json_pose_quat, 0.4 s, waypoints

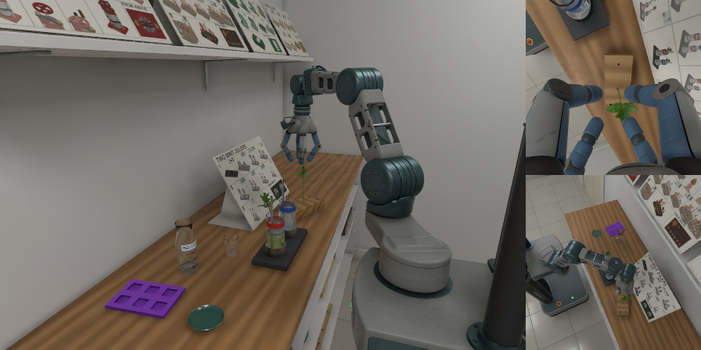R 423 -476 247, 3 -2 -100, 34 -94 3, 45, tips 0 -32 157, 33 0 157, 0 32 157, -33 0 157. Base. Camera 148 696 564, 32 -90 -31, -94 -33 -2
{"arm": {"position": [0.423, -0.476, 0.247], "rotation": [0.014, 0.984, 0.175, 0.012], "gripper": 0.045, "thumb": [0.000, -0.032, 0.157], "index": [0.033, 0.000, 0.157], "middle": [0.000, 0.032, 0.157], "ring": [-0.033, 0.000, 0.157]}, "base": [0.000, 0.000, 0.000]}

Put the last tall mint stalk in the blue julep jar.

{"arm": {"position": [0.419, -0.534, 0.236], "rotation": [0.020, 0.986, 0.167, 0.019], "gripper": 0.046, "thumb": [0.000, -0.033, 0.158], "index": [0.032, 0.000, 0.158]}}
